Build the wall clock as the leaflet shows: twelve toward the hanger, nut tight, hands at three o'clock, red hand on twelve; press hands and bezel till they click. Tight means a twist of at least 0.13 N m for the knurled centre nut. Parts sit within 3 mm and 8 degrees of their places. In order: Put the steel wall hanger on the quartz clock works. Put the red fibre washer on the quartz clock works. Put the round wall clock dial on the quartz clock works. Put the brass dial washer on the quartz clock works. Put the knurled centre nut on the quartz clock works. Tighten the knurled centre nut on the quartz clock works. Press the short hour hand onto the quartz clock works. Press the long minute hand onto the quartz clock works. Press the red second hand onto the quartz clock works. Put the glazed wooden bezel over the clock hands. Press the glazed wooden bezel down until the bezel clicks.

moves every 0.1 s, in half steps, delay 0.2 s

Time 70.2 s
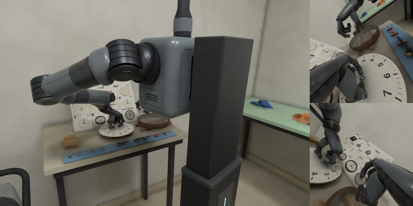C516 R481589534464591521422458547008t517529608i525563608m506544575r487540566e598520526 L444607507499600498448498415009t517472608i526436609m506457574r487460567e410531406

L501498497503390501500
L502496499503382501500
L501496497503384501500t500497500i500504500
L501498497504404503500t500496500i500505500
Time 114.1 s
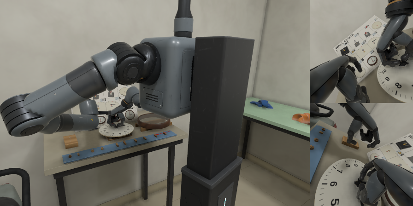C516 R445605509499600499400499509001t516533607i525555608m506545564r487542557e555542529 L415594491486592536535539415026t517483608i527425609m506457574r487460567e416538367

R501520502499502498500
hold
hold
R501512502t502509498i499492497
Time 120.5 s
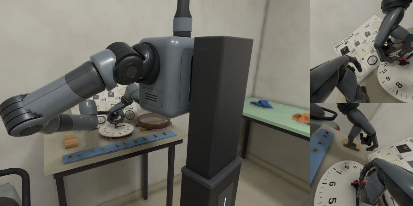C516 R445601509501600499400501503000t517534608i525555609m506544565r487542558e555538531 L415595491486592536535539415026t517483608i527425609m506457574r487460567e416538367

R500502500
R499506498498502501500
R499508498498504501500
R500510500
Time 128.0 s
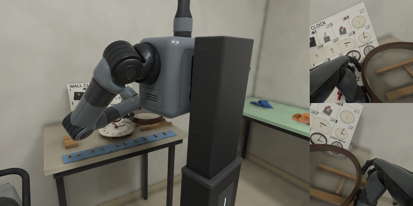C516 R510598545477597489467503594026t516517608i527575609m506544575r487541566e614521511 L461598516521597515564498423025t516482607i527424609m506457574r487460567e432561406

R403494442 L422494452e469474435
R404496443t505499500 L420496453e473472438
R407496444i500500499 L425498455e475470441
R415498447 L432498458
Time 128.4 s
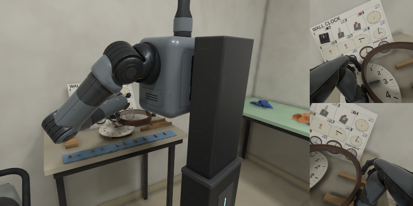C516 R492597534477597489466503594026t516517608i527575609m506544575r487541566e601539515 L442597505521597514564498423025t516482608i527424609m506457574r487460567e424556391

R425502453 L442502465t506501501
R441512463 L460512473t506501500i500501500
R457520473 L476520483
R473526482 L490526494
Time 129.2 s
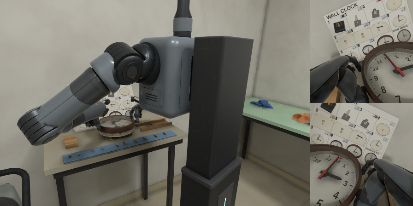C516 R470603522477597489466503594026t517517607i527576609m506544575r487541566e580557513 L420603493521597514564497423026t517483607i527425609m506457574r487460567e420549376

Lt507501501
hold
R495498494
Ri500499499
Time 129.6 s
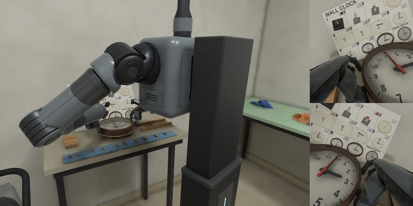C516 R470606522477597489466503594026t517517608i527575609m506544575r487541566e580557513 L420605492521597514564498423026t517483607i527425609m506457574r487460567e421550376

L513498504
R495498494
R495502494e495498503 L513502504
R495504494t506499501 L512506505
R493504495 L512506505
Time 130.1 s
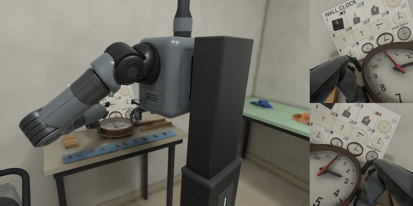C516 R470606522477597489466503594026t517517608i527575609m506544575r487541566e580557513 L420605492521597514563498423026t517483608i527425609m506457574r487460567e421550376

R495504494 L512504505
L512502505
R495500494 Lt508501500
hold
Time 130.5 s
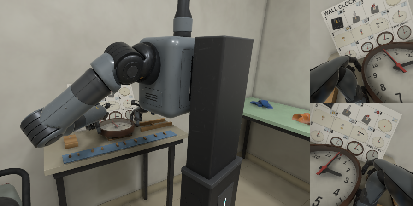C516 R470607522477597489466503594026t517517608i527575609m506544575r487541566e580557513 L420607492521597514563498423026t517483608i527425609m506457574r487460567e422550376

hold
R502502499t507497500i500502500 L503500501t507503501i500498500
R509502504 L494500496
R513496507t506496500 L488494495t506503501i500498500
R513484507t503497500 L489482492t503502501
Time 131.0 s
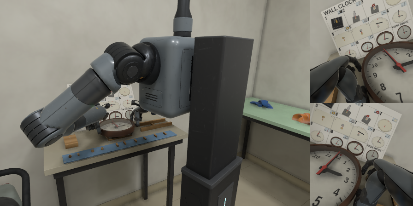C516 R470607522477597489466503594026t517517608i527575609m506544575r487541566e580557513 L420607492521597514563498423025t518483607i527425609m506457574r487460567e422550376

R509466504t500498500 L494466496
R500456500t495501500 L500456500t495500500
R488462495t494501500 L513462507t494499499e488486506
R479476490 L519476511t494499499
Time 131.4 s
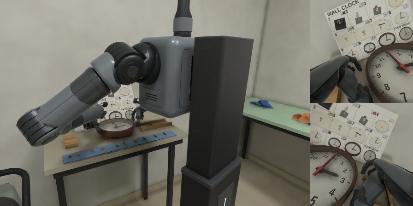C516 R473604523476596488466503594030t524514608i527577609m506544575r487541566e583555513 L418604491521597515563498423030t524486609i527423609m506457574r487460567e420548374

R476494488 L522492513
R476506488t499501500e474508502 L524506512
R487516491e483506502 L516516510
R495520496e495504498 L506520504
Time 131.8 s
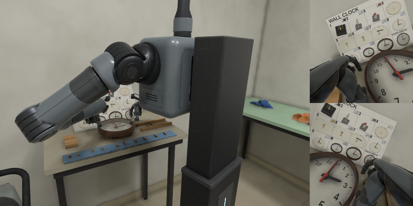C516 R469599521476596489466503594029t518515608i527577609m506544575r487541566e579556514 L421598493521597515564498423029t518485608i527423609m506457574r487460567e419547376

R499520498 L502520499
R499516498 L502518499
R502518499 L500516500
R501520502 L500518500
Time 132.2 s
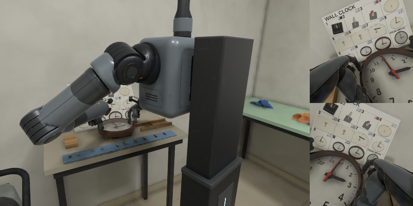C516 R467602520476596489466503594028t517516608i527577609m506544575r487541566e577557514 L423602494521597515564498423029t517485608i527423609m506457574r487460567e420549378

R501520502t500498501 L498518501
Ri500500501
hold
Rt499497501
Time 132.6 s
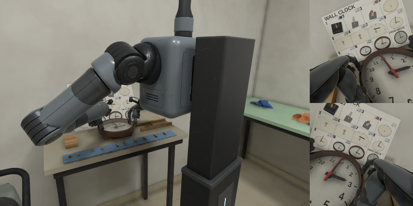C516 R467602520476596489466503594027t518517607i527577609m506544575r487541566e577557514 L424602494521597515563498423028t517484607i527423609m506457574r487460567e421550378

Rt499494503i500503503 Lt500504503i500497502
R501512502t499486511i501510511 L498510501t500511511i500490511
R504504503t499480515i501515517 L496500497t500518516i501483517
R513490500502502499500t500480514i501513515 L494488488502498504500t501518515i501485515
R528484497507502501500t500483508i500507508 L491482473505498509500t502517508i500493508
R550468492516502505500t498488502i500501502 L483468453511498521500i500502501
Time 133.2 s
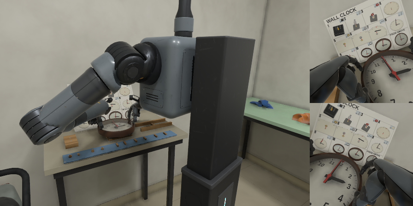C516 R467599520475596489466502594036t518511619i527584623m506544575r487541566e577557514 L423599494520597516563500423034t518485620i527411624m506457574r487460567e420549378

R569444490528502511500t498498500i500500499e574468491 L476444436521496532500t499505499i500503499
R579434484532502515500t499503500e583458487 L477434424524496539500t498499499i500501498
R579440484531502516500t499504500e580454482 L476440427524498539500t498498499
R560456490523504511500e560464485 L480456447518498531500
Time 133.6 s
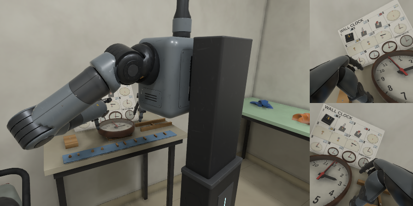C516 R479591519470595503468487594052t517498624i527589626m506544575r487541566e587553513 L418590484503597526564518425051t519500624i527410626m506457574r487460567e422546366

R537474497516502505500 L485474467512498519500
R516488501508500503500 L490488485505500511500
hold
hold
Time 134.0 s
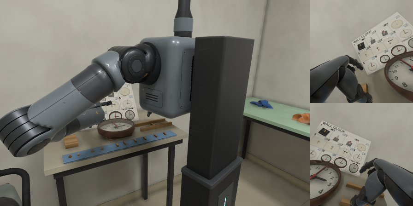C516 R490582518463591518470470591049t517502624i528590625m506544575r487541566e601545510 L414582474484592537559538429049t517498623i528410625m506457574r487460567e428541350

hold
hold
hold
hold
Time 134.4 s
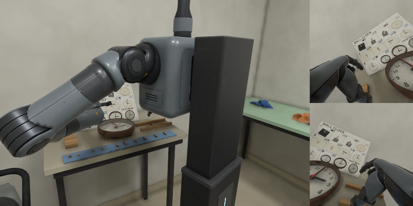C516 R490582518463591518470470591049t517502624i528590625m506544575r487541566e602544510 L414581474483591537558539429049t517498623i528410625m506457574r487460567e428541349

hold
hold
hold
hold
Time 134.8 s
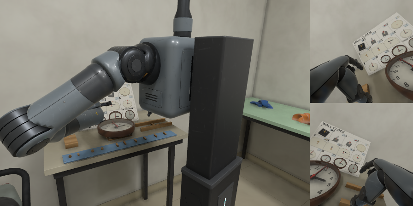C516 R490582518463591518470470591049t517502624i528590625m506544575r487541566e602544510 L414581474483591537558539429049t517498623i528410625m506457574r487460567e428541349

hold
hold
hold
hold
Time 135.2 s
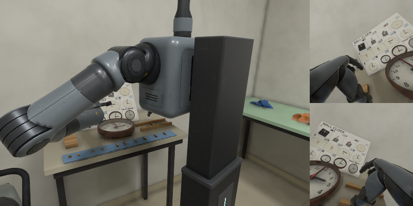C516 R490582518463591518470470591049t517502624i528590625m506544575r487541566e602544510 L414581474483591537558539429049t517498623i528410625m506457574r487460567e428541349

done
